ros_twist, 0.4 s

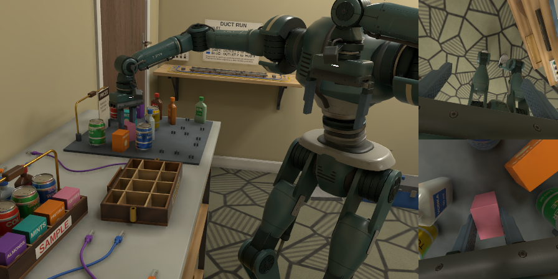R 408 -560 879, 0 -1 -100, 99 14 0, 35. L 321 145 1092, 0 0 -100, 0 -100 0, 110. Base. Camera 1029 528 1304, -64 -68 -35, -75 66 6

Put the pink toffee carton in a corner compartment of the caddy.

right_twist: {linear: {x: 0.001, y: 0.007, z: 0.155}, angular: {x: 0.00, y: 0.00, z: -0.02}}
right_gripper: {position: 0.034}
left_twist: {linear: {x: 0.000, y: 0.000, z: 0.000}, angular: {x: 0.00, y: 0.00, z: 0.00}}
left_gripper: {position: 0.110}
cmd_vel: {linear: {x: 0.000, y: 0.000}, angular: {z: 0.000}}
